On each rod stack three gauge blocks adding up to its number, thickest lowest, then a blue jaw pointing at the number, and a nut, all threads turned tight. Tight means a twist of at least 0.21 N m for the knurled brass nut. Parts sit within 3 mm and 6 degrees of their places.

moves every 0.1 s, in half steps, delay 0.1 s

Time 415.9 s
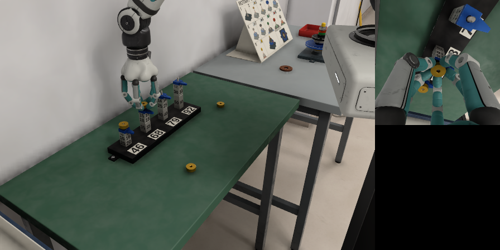C532 R464620477500600500537500407023t500481646i519494646m512516647r489515646l483495646e526486446

R497502499500604500500t500512494i482506490m488484490r511486491l517504491
R497502499500604500500
R497502499500604500500
R497502499500606500500l516505490
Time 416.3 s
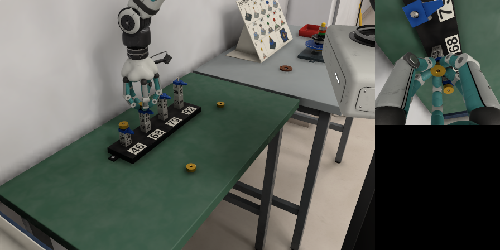C532 R464620477500600500461500408022t500481646i519494646m512515647r489514646l483494646e527486446

R497502499499606498500
R497502499499604498500
R497502499500604500500m488486489r512488490
R497502499500604500500
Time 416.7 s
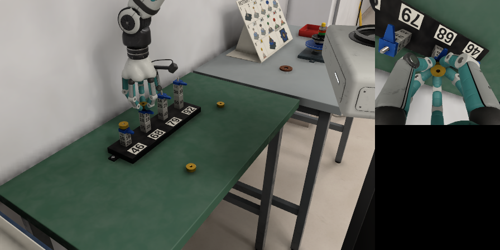C532 R464620477500600500407500462022t500481646i519494646m512515647r489514646l483494646e527486446

R497502499500604500500
R497502497499606498500
R497502497499606498500
R497502497500604500500
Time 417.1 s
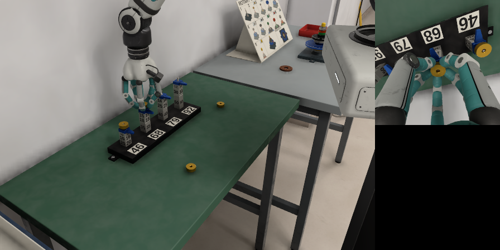C532 R464620477500600500408500539022t500481646i519494646m512516646r489514646l483495646e527486446

R497502497500604500500
R497502497500604500500
R497502497500606500500
R497502497500606500500
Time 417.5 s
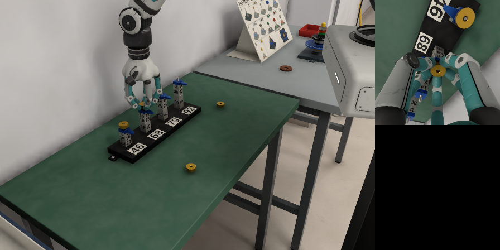C532 R464620477500600500462500592022t500481646i519494646m512516646r489514646l483495646e527486446

R497502497500604500500
R495502498500604500500
R495500498500604500500t500512493i481505490r512488491l516504491
R495500498500604500500
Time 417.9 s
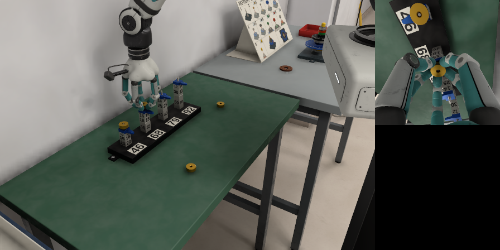C532 R464620476500600500538500592022t500481646i519494646m512516646r489515646l483495646e527485446

R495502498500606500500
R495502498500606500500
R495500498500604500500
R495500498499598498500
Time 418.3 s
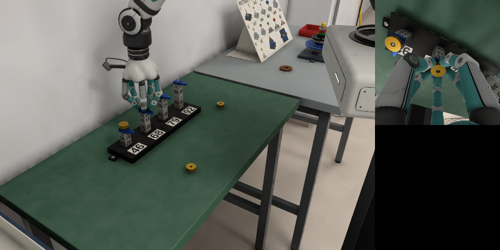C532 R464620476500600500592500538022t500481646i519494647m512516646r489515646l483495646e527486445

R495502498499582498500
R496500499500558500500
R496500499500528500500
Rt500510494i484504491m488488491r511490492l514502492
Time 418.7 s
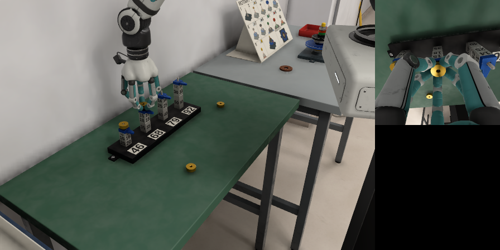C532 R464620476500600500599500486022t500481646i519494647m512516646r489515646l483495646e527486445

Rt501509495i486504492m490489493r510491493l512502494
Rt501510495i484505491m488488492r511490492l514502493
Rt500506497i491503496m493493496r506494496l508501496
Rt500501500i499500500m499499500r501499500l501500500
Rt500499500i500499500m500500499r500501500l499500500
Ri501499500
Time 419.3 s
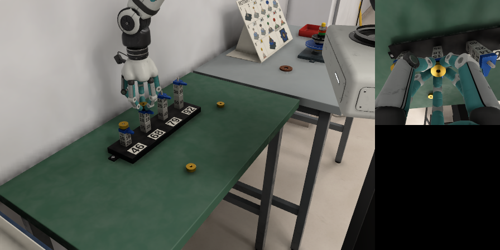C532 R464620476500600500599500486024t500481646i520494647m513517647r489516647l483495646e526486446

R497504497500486500500t500499499m500500499r500500499l500500499
R497504497500460500500i501500499m501500499r500500499l499499499
R499504498500434500500t500497500i503499499m502502499r499502499l497499499
R499504498500414500500l497499500
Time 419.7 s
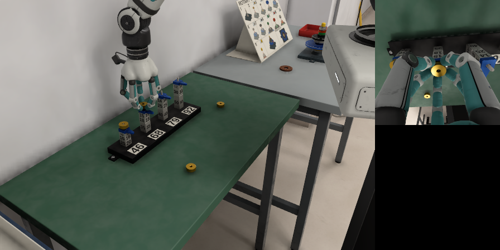C532 R464620476500600500600500499027t500480646i521493647m514518647r488517647l482494646e527486445

R497504499500400500500t500498500i502499500
R497504499500396500500t500499500r498502500l497499500
R498504501502396499500t500499501m500500501l498499501
R498504501502396499500r499501501l498499501
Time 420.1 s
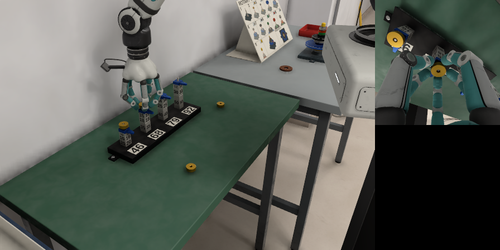C532 R464620476500600500577500564031t500477646i524492646m515520646r487519646l479493646e527486446

R497504499500394500500t500499501
R497504499500394500500t500499500
R497504499500396500500
R497504499499396498500
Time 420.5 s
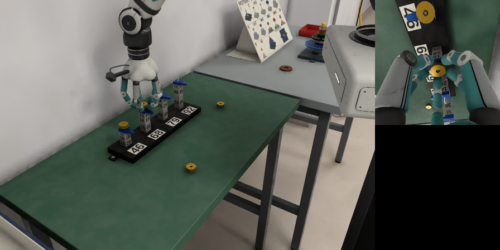C532 R464620476499600500508500600033t500476647i524492646m515520647r486520647l477492647e527485446

R496504499499396498500
R496504501500396500500
R496504501500396500500
R496504499500394500500
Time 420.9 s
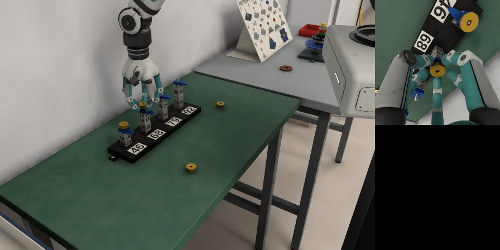C532 R464620477500600500436500577034t500475647i524492647m515520647r486520647l477492647e527486446

R495504498500394500500
R497504497502396499500
R497502499502396499500
R496502499500394500500
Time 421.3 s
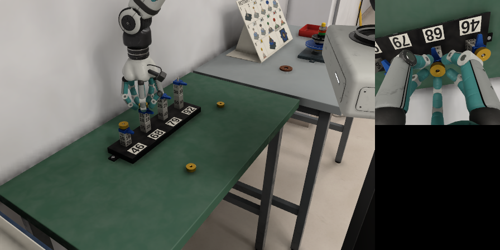C532 R464620477500600500400500509034t500475647i524492647m515520647r486520647l477492647e527486446

R496504499500396500500
R495504498500396500500
R495504498500394500500
R495504498502394499500
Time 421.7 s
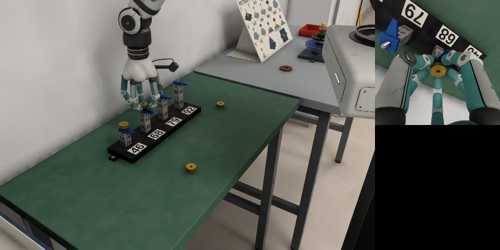C532 R464620477500600499423499436034t500475647i524492647m515520647r486520647l477492647e527486446

R497504497502396499500
R497502497500396500500
R497502497500396500500
R497504499502396499500
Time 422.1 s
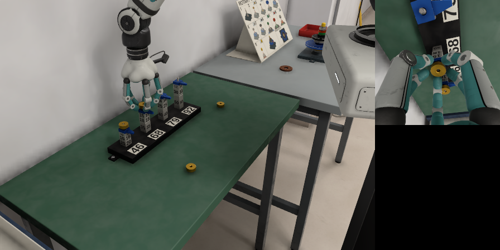C532 R463620477500600500491500400034t500475647i524492647m515520647r486520647l477492647e526486446

R497504497502396499500
R497504497499398498500
R497502497499412498500
R497504499500434500500
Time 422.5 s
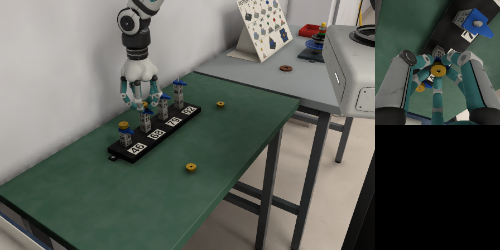C532 R463620476500600500563500423034t500475647i524492647m515520647r486520647l477492647e526486446

R497504499500464500500
R497504499500488500500
hold
hold
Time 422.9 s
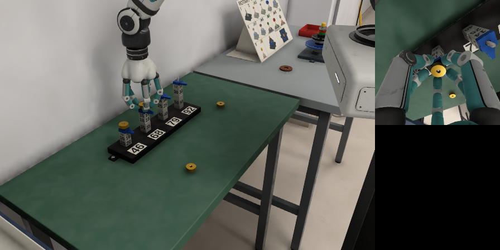C532 R464620476500600500584500446034t500475647i524492647m515520647r486520647l477492647e526486446

Rt500502500i498501500m498498500r501498500l502501500
R497502499500502500500t500505500i496502500m496496500r503496500l505502500
Ri495502500m496496500r503495500
Rt500505500i495502500m496495500r503495500l505502500
Rt500505500i497501500m499499500r503495500l506502500
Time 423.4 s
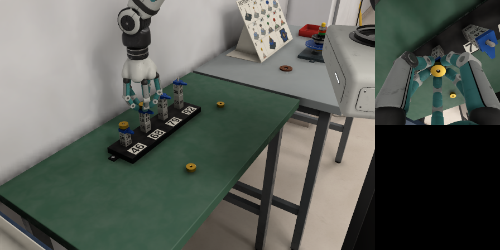C532 R464620476500600500584500446027t500479647i521493647m513517647r488517647l480494647e527486446

R495504498500506500500t500500499i500500499m500499499r501499499l503501500
R496504499500528500500t500505497i492503496m494492495r506493495l507502496
R497506499500554500500t500509495i485505492m489486491r509488491l513504492
R496504499499580498500t500510495
